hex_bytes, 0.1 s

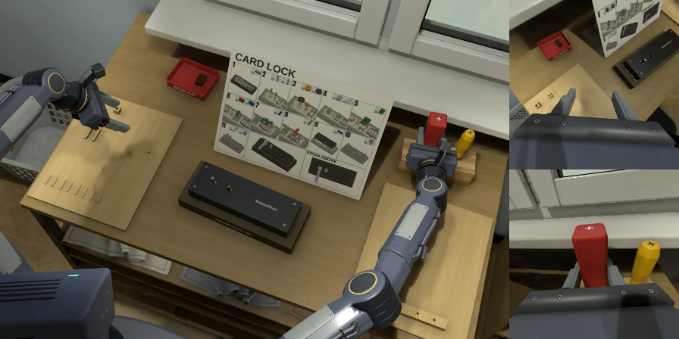R 456 1259 814, 21 29 93, 98 -1 -22, 42. L -317 1184 816, 52 83 23, 40 0 -91, 68. Base. Camera 1413, 1 87 49, 100 -1 0

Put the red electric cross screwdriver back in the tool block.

7F47FB80A7FE7F08015D880080080080080080060A800800800
